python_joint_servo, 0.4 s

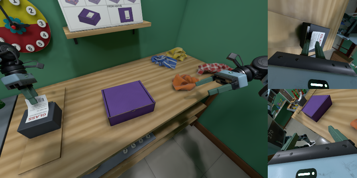R joints 93 56 -51 72 134 -90 -54, 556 -311 944, -6 90 -43, 91 -13 -40, 105. L joints 140 52 -125 61 -49 101 120, 516 437 900, -40 -33 -86, -79 -35 50, 20. Torso joints 343. Base. Head 0 43. Camera 218 0 1249, 73 0 -68, 0 -100 0
right.servo_j([1.624, 0.982, -0.882, 1.256, 2.346, -1.568, -0.934])
right.gripper.move(0.105)
left.servo_j([2.438, 0.899, -2.175, 1.063, -0.852, 1.770, 2.096])
left.gripper.move(0.020)
torso.move(0.343)
base.move(0.000, 0.000, 0.000)
head.move(0.001, 0.752)

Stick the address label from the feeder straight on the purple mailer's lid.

left.servo_j([2.403, 0.866, -2.170, 0.988, -0.849, 1.779, 2.055])
left.gripper.move(0.000)
head.move(-0.002, 0.751)
